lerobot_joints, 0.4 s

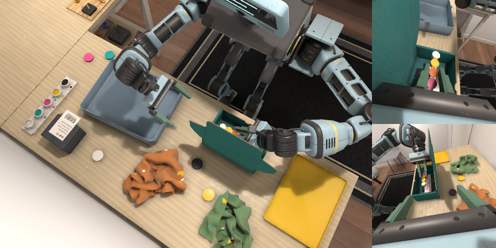R joints 113 19 -35 79 -78 90 -36, 587 -38 230, -5 84 -54, 100 7 2, 110. L joints 138 59 -95 106 -45 59 -52, 516 157 117, 0 -77 -64, -100 0 0, 23. Torso joints 252. Base. Camera 889 240 1124, -28 -24 -93, -54 84 -5
{"right_j1.pos": 113.1, "right_j2.pos": 19.4, "right_j3.pos": -35.4, "right_j4.pos": 79.3, "right_j5.pos": -77.7, "right_j6.pos": 90.2, "right_j7.pos": -35.6, "right_grip.pos": 100, "left_j1.pos": 138.1, "left_j2.pos": 58.6, "left_j3.pos": -94.6, "left_j4.pos": 105.6, "left_j5.pos": -44.9, "left_j6.pos": 58.6, "left_j7.pos": -52.5, "left_grip.pos": 21, "t1.pos": 252.4, "forward.pos": 0.0, "left.pos": 0.0, "turn_left.pos": 0.0}

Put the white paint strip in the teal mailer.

{"right_j1.pos": 112.8, "right_j2.pos": 19.5, "right_j3.pos": -35.4, "right_j4.pos": 79.4, "right_j5.pos": -77.8, "right_j6.pos": 90.1, "right_j7.pos": -35.8, "right_grip.pos": 100, "left_j1.pos": 134.8, "left_j2.pos": 58.5, "left_j3.pos": -97.0, "left_j4.pos": 106.2, "left_j5.pos": -46.2, "left_j6.pos": 54.8, "left_j7.pos": -55.5, "left_grip.pos": 18, "t1.pos": 254.3, "forward.pos": -0.2, "left.pos": -0.3, "turn_left.pos": 0.0}
